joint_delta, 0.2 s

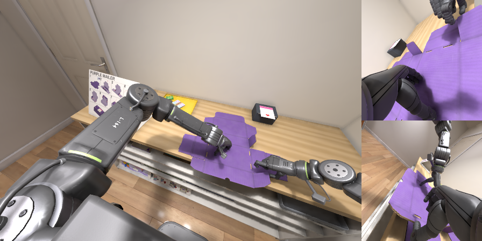R joints 73 70 -97 104 129 -37 -76, 457 -217 52, 12 21 -97, 19 95 23, 32, tips 13 9 91, 13 70 92, 5 37 62, -8 34 56, -18 33 50. L joints 90 15 -121 93 48 -36 68, 522 -48 14, 1 0 -100, -78 63 -1, 70, tips 11 3 104, 17 -80 105, 2 -79 104, -10 -81 102, -23 -80 90. Torso joints 751. Base. Camera 125 27 565, 67 26 -69, 37 -93 0

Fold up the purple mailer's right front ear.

R524447489516464511597497t499503498i500499500m499500500r500501500l500501500 L491495494487506508494498t503497501i500500500m502499501l499499499 T499 B500500500
